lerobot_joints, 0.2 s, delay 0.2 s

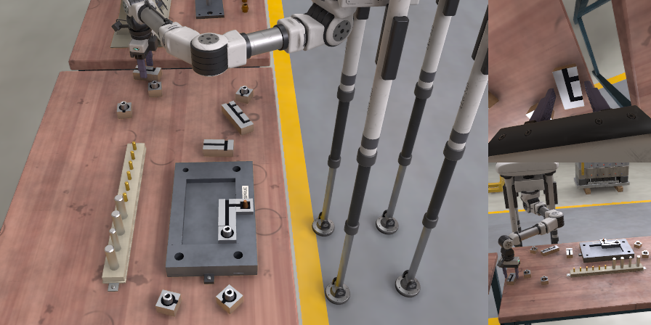R joints -29 91 92 90 -92 -88 133, 776 -154 886, 0 0 -100, -24 -97 0, 56. Torso joints 632. Base. Camera 562 1334 1895, -4 -71 -70, -100 7 -1
{"j1.pos": -29.1, "j2.pos": 91.5, "j3.pos": 91.9, "j4.pos": 90.3, "j5.pos": -91.5, "j6.pos": -88.0, "j7.pos": 133.1, "grip.pos": 51, "t1.pos": 631.9, "forward.pos": 0.0, "left.pos": 0.0, "turn_left.pos": 0.0}

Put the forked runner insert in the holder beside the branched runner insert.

{"j1.pos": -29.1, "j2.pos": 91.1, "j3.pos": 92.1, "j4.pos": 90.3, "j5.pos": -91.2, "j6.pos": -87.7, "j7.pos": 133.1, "grip.pos": 0, "t1.pos": 631.9, "forward.pos": 0.0, "left.pos": 0.0, "turn_left.pos": 0.0}
